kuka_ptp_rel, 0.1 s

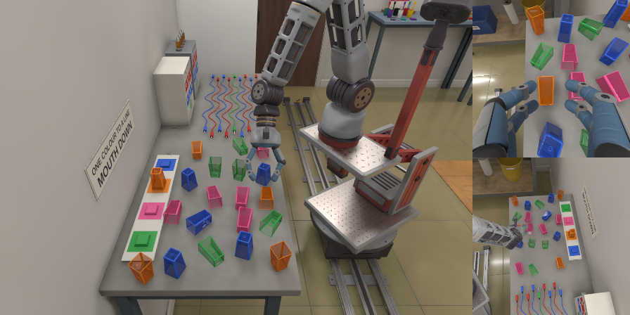R joints 2 17 137 85 31 -46, 741 118 85, 34 51 -79, 83 -56 0, 44, tips 18 -30 147, 18 30 147, -18 30 146, -18 -30 147. Torso joints 382. Base. Camera 1152 667 680, -39 -69 -61, -87 50 0

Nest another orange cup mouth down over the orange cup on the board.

PTP_REL {A1 -0.53, A2 0.42, A3 0.17, A4 1.10, A5 -0.53, A6 -0.68}
